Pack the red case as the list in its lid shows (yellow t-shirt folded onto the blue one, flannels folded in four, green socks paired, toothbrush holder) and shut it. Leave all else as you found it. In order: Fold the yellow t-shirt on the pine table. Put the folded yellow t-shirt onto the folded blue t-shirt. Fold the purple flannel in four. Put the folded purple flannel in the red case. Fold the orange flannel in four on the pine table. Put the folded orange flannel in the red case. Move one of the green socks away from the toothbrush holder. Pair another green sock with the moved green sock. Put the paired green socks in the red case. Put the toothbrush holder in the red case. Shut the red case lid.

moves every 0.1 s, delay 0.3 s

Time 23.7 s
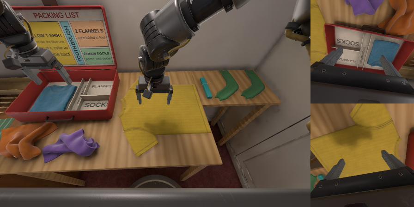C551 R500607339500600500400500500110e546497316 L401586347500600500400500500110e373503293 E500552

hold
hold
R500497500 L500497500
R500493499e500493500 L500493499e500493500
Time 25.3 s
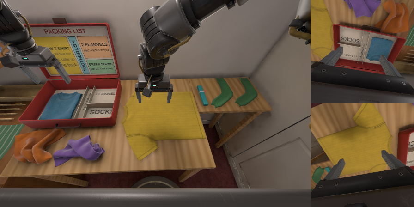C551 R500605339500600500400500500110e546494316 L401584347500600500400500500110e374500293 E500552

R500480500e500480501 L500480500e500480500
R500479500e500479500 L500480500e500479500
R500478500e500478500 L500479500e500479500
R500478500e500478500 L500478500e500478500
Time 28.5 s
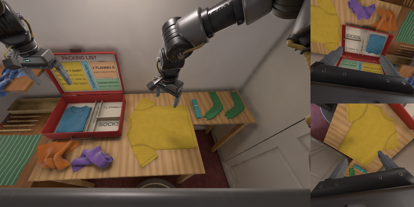C551 R515614348500600499426500568087e562508326 L401586347500600500400500500110e373502293 E500552

R512506508500518500497
R512506508500517500500e512511505
R512506508500517500496e515514506
R512505508500517500500e514514506
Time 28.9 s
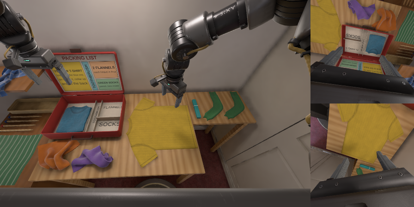C551 R520616351500600500446500584081e567511328 L401586347500600500400500500110e373503293 E500552

R512506507500518500497
R512506507500518499500
R511506507500517500497
R511505508500517500500
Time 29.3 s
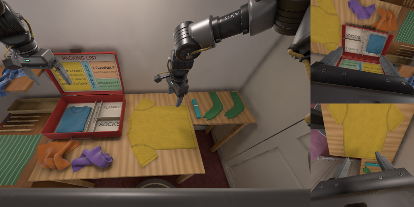C551 R525619355500600500468500595074e572516330 L401586347500600500400500500110e373503293 E500552

R511505508500518500497
R511506508501518500500
R511506508501518501497
R511506508501517501500
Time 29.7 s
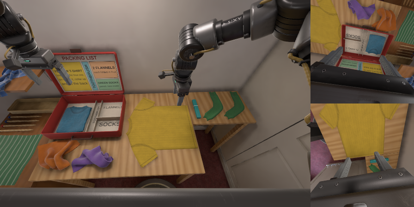C551 R529621358500600500494500600068e576520331 L401586347500600500400500500110e373503293 E500552

R511506508501518501497
R511506508501518501500
R511505508501517501497
R511506508501517501500
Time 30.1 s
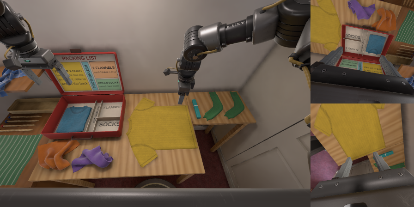C551 R534624361499600501520499598062e581524332 L401586347500600500400500500110e373503293 E500552

R511506508501518501497
R511506508501518501500
R511505508501518501497
R510506507501518500500
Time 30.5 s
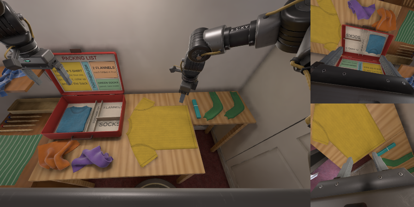C551 R538627365498600503544499590056e585527332 L401586347500600500400500500110e373503293 E500552

R510506508501518500497
R510506508501518501500
R510505508501518501497
R510506508501518501500
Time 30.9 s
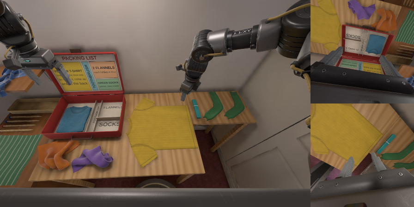C551 R543629368498600505566498575050e588531332 L401586347500600500400500500110e373503293 E500552

R510506508501518501500e504506500
R510506508501517501500e504506500
R510505509502517501494e505507500
R510506508501518501500e505507500
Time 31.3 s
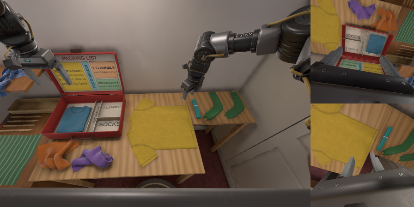C551 R547632372498600506583498555047e590534332 L401586347500600500400500500110e373503293 E500552

R510506508501518501500
R510506508501518501500
R510506509501518501495
R510505509501518501500
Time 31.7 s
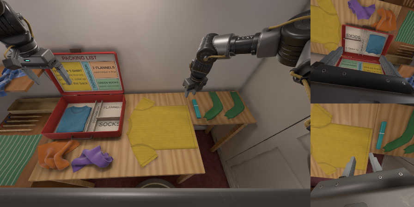C551 R551634375498600508595499532041e592536332 L401586347500600500400500500110e373503293 E500552

R509505508501516501500
R505504504501510500500
hold
hold
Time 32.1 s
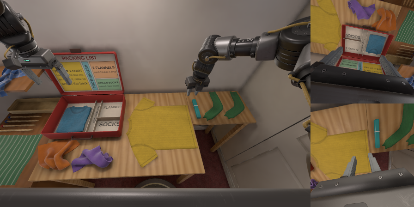C551 R555636379499600510600500507036e594540332 L401586347500600500400500500110e373503293 E500552

R500499500500500500500
hold
L500499500
L498498500501501499500
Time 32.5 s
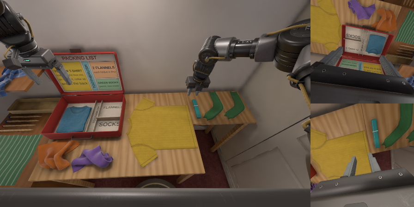C551 R555637379500599510600500504036e594541333 L401586347500600500400500500110e373503293 E500552

L496496499501502499500
L494494498502503498500
L493492497503504497500e493496486
L491491497504505496500e491495482
L490490496505506496500e489496479
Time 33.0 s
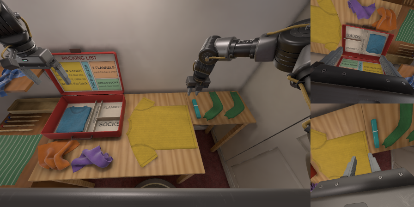C551 R555637379500599510600500504036e594540332 L400585347501600501400501502110e372503291 E500552

L489489496506508495500e486498476
L488488495507509495500e485500473
L488487494508510494500e484502471
L489487493509511493500e483504469
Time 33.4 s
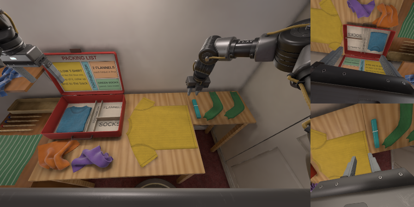C551 R555637379500599510600500504036e594540332 L396581346507599507401506510110e367501282 E500552

L491487493510513492500e482507467
L492488493511515492500e482511467
L494488493513516492500e481515466
L497489493515517492500e481518466
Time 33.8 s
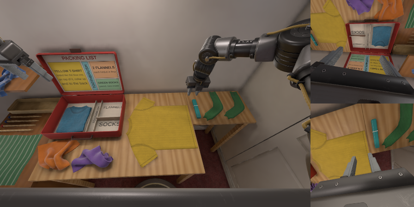C551 R555637379500599510600500504036e594541332 L391576343518597517404513526110e360503269 E500552

L500490493517518492500e481523467
L502492495518519492500e482528470
L504495496519519492500e483533474
L504501498519518492500e483539478
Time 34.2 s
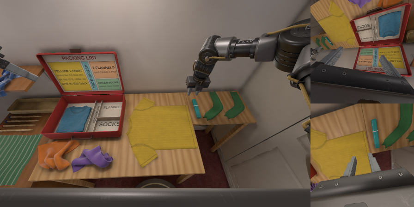C551 R555637379500599510600500504036e594541332 L389571340535589529416516551110e352510255 E500552

L503509501519515493500e484546485
L503521504517513494500e485553492
L507535509515511495500e488559502
L513547513512510496500e492563513
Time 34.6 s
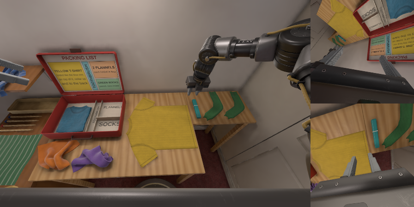C551 R555636379500599510600500504036e594540333 L390570339554574540434507575110e345526246 E500552

L523556516509511498500
L536559519507513501500e504560535
L547559518506515503500e510556542
L558552518507518505500e515545550
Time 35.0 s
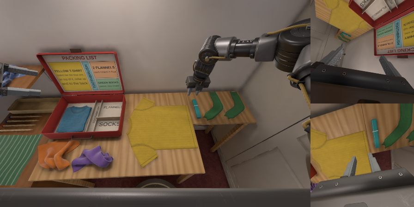C551 R556637379500599510600500504036e594541333 L394586343566561544448494585110e342552250 E500552

L565547514507521508500e521536555
L569540512509524510500e526527560
L569534509510526512500e531518561
L567530505511527514500e534508561
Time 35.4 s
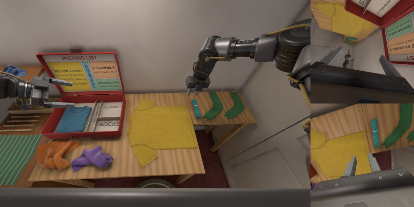C551 R556636379500599510600500504036e594540332 L415609351572561534470484594110e348572271 E500552

L562525502512528516500e537498560
L555521501513528518500e539492556
L546517500514528519500e540483552
L537515500515528520500e540476547
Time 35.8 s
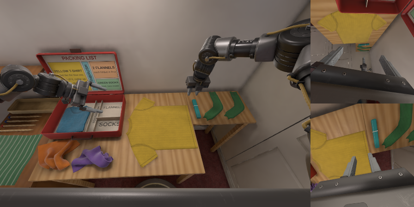C551 R556637379500599510600500504036e594541332 L443623354570570515512468594110e361576296 E500552

L528513502515528521500e541473542
L519510504514526521500e540471536
L512506507514524520500e539469531
L506503508514522520500e536468525
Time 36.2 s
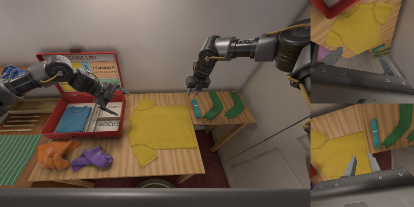C551 R555637379500599510600500504036e594540332 L461630355553585506557460572110e378568316 E500552

L501500510513520519500e534470521
L497498511511519518500e531471516
L495496512510517517500e531473513
L494495513509514516500e527475510
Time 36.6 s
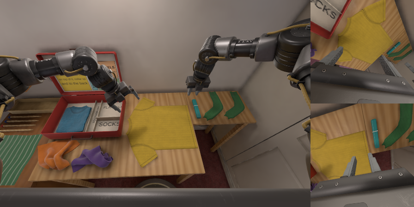C551 R555637379500599510600500504036e594540332 L466633358528595510587470539110e393555327 E500552

L494495511508511514500e522480507
L494493510507509511500e519482505
L495494508505507509500e513486503
L496496506504505506500e510490502
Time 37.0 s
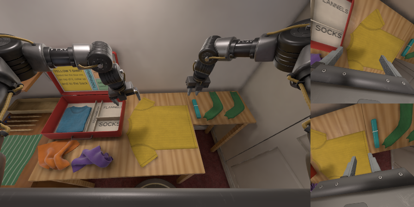C551 R555636379500599510600500504036e594540332 L464631363508598519598489514110e404545331 E500552

L498498503502503503500
hold
hold
hold
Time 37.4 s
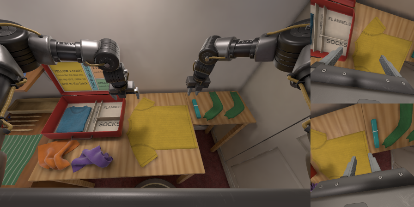C551 R555637379500599510600500504036e594540333 L462630366500597526600499504110e409540332 E500552

R500501500 L500501500
R500506500e500506500 L500506500e501507500
R500513500e500513500 L500513500e501514500
R500520500e500520500 L499521500e501520500
R500525500e500523500 L500525500e501524500
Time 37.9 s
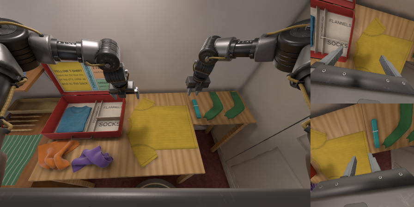C551 R555637380500599510600500504036e594541333 L462630366499597526600500504110e409541333 E500552

R500529500e500527501 L500528500e500528500
R500525500e500525500 L500525500e501525501
R500522500e500522500 L499522500e501522500
R500522499e500522500 L500521500e501522500
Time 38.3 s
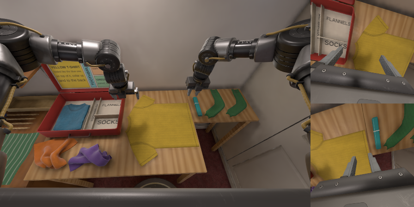C551 R555638379500599510600500504036e594541333 L462631366499597526600500504110e409541333 E500552

R500523499e500523500 L500523499e501524500
R500523500e500523500 L500523500e501524500
R500523500e500524500 L500523500e501524500
R500523500e500524500 L500523500e501523500
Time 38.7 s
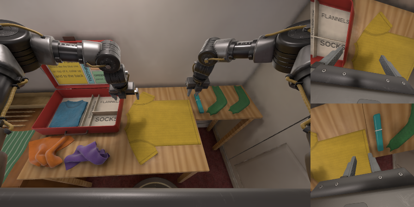C551 R555638379500599510600500504036e594541333 L462631366499597526600500504110e409542333 E500552

R500522500e500523500 L500522500e501523500
R500518500e501520499 L500518500e500520500
R500512500e501514499 L500512500e500514500
Le501506500
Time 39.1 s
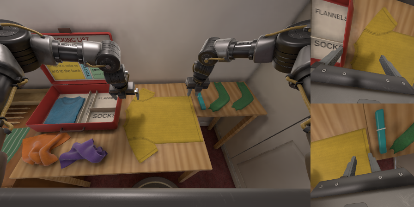C551 R555638379500599510600500504036e594541333 L462631366499597526600500504110e409541333 E500552

hold
hold
hold
hold
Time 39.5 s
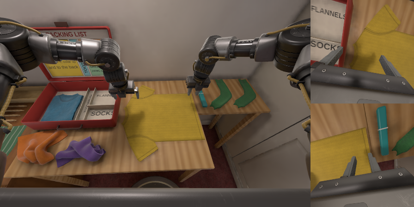C551 R555637379500599510600500504036e594540332 L462629366499597526600500504110e409540332 E500552

R500503504 L508502512501500501485
R500505509 L515503524502500501470
R501506511499500500500 L519504530503500500500
R501507511 L519505530503500500465
R500507510499500500500 L517506528503500500500
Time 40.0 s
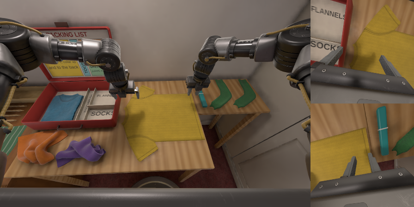C551 R556637381500599510600500504036e593541333 L464630370499596527600500504108e413541334 E500552

R500506509499500500500 L516506527503500500478
R500505509 L514507526503500500500
R500506509499500500500 L513507525503500500483
R500507509 L510508524503500500500
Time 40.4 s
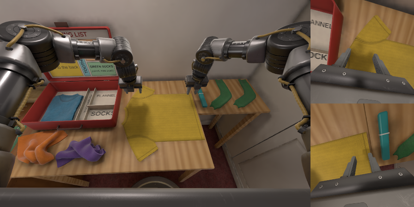C551 R556640385500600509600500504036e588544334 L471632381499595530600500504059e423544336 E500552

R500507508 L508508523503500500500
R500507508500500500500 L507508521
R500507508499500500500 L506508520502500500500
R500507507 L505510519
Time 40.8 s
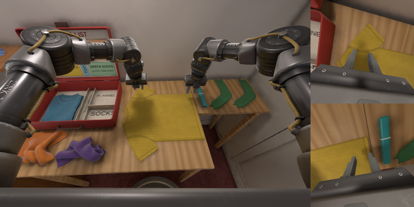C551 R555643389500600507600500504036e584547336 L476635392498594533600500504034e431548337 E500552

R500507507 L504511520
R500507507 L504512519501500500500
R499507507499500500500 L504512518
R500507507 L504513517502500500500
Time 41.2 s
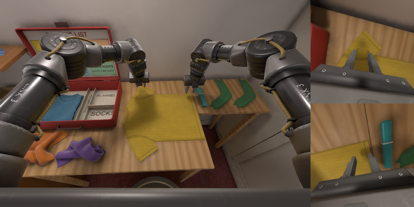C551 R556646392500600506600500504036e580550336 L479639400498594535600500504034e440553337 E500552

R500508507 L503514516
R500508506499500499500 L502515515
R500508505e484515500 L502516515
R500508505e486515501 L500518514501500500500
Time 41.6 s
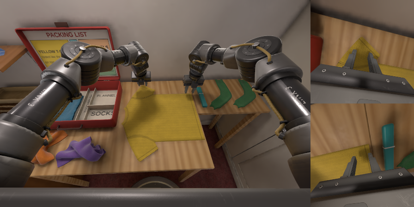C551 R556649395499600505600500504036e574554337 L480645408498593536600500504034e449559336 E500552

R500508504 L500516512502500500500e536530486
R500504503500500500500 L502508508e525520489
Le510508495
hold
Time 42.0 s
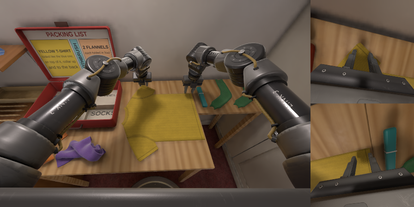C551 R556652397500600504600500504036e568560337 L480652414499593536600500504034e463570331 E500552

hold
R501500500
R501502500 L500502500
R500503500 L499503500
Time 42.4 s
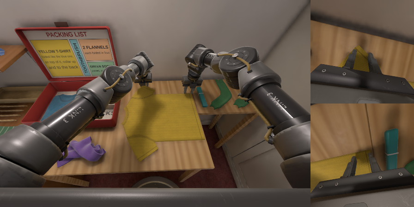C551 R555653398500600504600500504036e567561337 L481653415499593538600500504034e466572330 E500552

R499504500 L500504500e498500501
R500504500 L499503500
R500504500 L499503500
R500504500 L500504500
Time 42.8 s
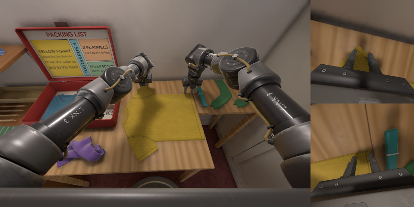C551 R555654398500600504600500504036e567561337 L481653415498593538600500504034e465573330 E500552

R499505500 L501504500e499501500
R500505500 L500504500
R500504500 L498503500
R499504500 L499504500
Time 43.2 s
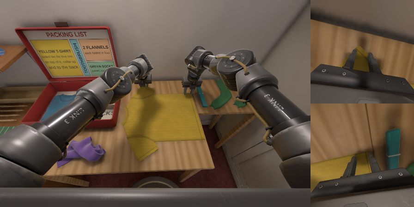C551 R556655398500600504600500504036e566563337 L481655415498593538600500504034e465574330 E500552

R499504500 L500503501
R500504500 L500504500e502503500
R500500500 L500500499e498499500
Le499498501
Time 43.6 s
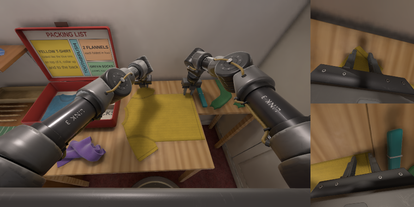C551 R555657398500600504600500504036e565565337 L480657416498593538600500504034e465575330 E500552

hold
hold
hold
hold
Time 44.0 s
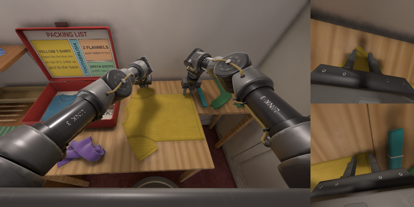C551 R555657398500600504600500504036e565565337 L481657416499593538600500504034e465574330 E500552

hold
R501501500 L500501501
R501502500 L500502501
hold
R500503500
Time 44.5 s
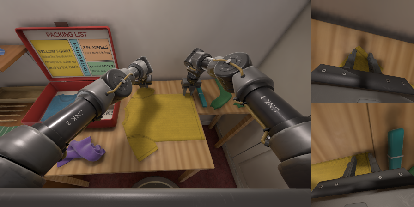C551 R555657398500600504600500504036e565565337 L480656416499593538600500504034e465575330 E500552

L500503500
R500503500
hold
R500504500499500500495 L500503500500500500496
hold
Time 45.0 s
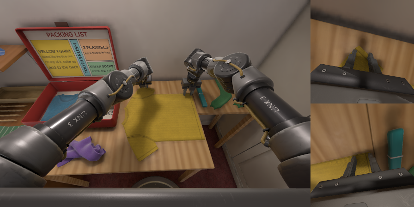C551 R556657398500600504600500504036e565565337 L480657416498593538600500504034e466576330 E500552

hold
hold
R499503500500500500496 L500504500499500500496
R498504500
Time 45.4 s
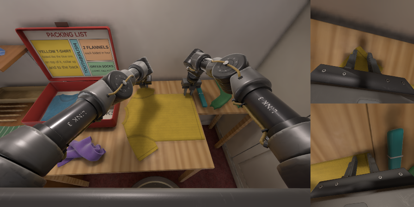C551 R556658398500600504600500504031e564566337 L480657416499592538600500504031e466576330 E500552

hold
hold
R497504500500500501496 L500503500500500500495e504506497
R496504500500500501490 L500503500500500500490
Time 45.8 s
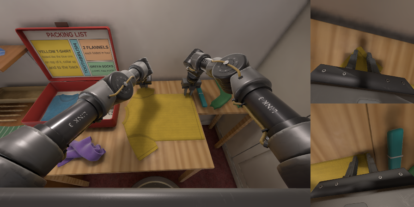C551 R555658398501600504600499504027e563566337 L480657416498593538600500504027e466576330 E500552

R496504500500500500496
R496504500500500500497 L500504500500500500497
R495504500
R496504500499499501491 L500504500499501500497
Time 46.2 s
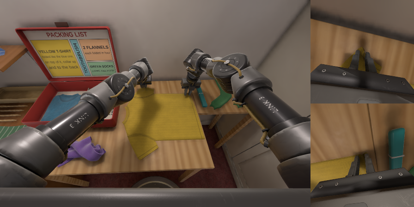C551 R555658398500600504600500503018e563566337 L480657416498593538600500504017e467577329 E500552

R496504500
R497504500500500500497 L500504500500500500497
R497504500
R498504500500500500503
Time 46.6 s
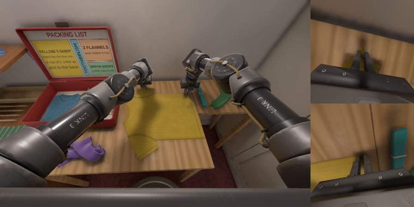C551 R554658398500600504600500504011e562566337 L480657416499593538600500503012e467577329 E500552

R498504500
hold
R499504500499500501497 L500504499499500500497
hold
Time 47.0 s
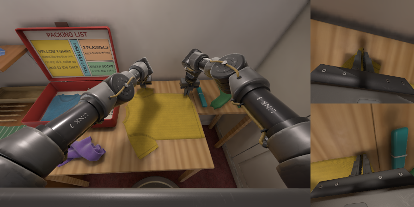C551 R553657398500600504600499504009e562566337 L480657416499592538600500504008e467577329 E500552

R498504500 L500504500499500500503
hold
hold
hold
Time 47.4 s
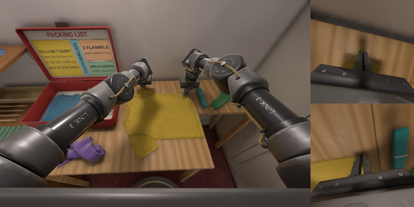C551 R553658398500600504600500503005e561566337 L480657416499593538600500504004e467577329 E500552

L500503499500500500495
R499504500500500500490
hold
hold
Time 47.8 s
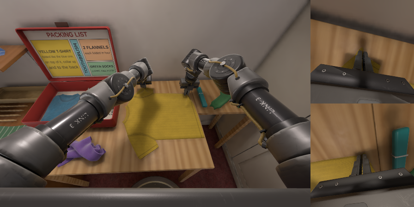C551 R553658398500600504600500503005e561566337 L480657416499593538600500504005e466577329 E500552

L500504500
R499504499
hold
hold
